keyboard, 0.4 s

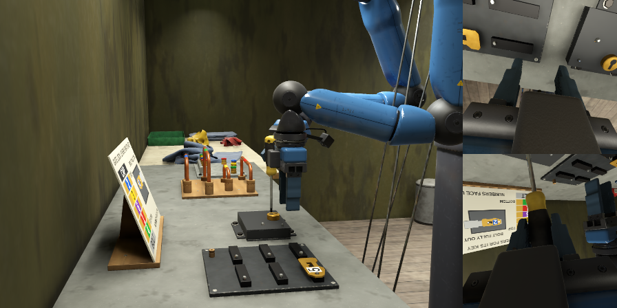R 103 175 1161, -54 56 -62, 75 0 -66, 33. L 123 248 973, -1 100 1, -13 -1 99, 49. Base. Camera 356, 0 14 99, 100 1 0

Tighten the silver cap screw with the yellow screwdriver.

R> q1 x10
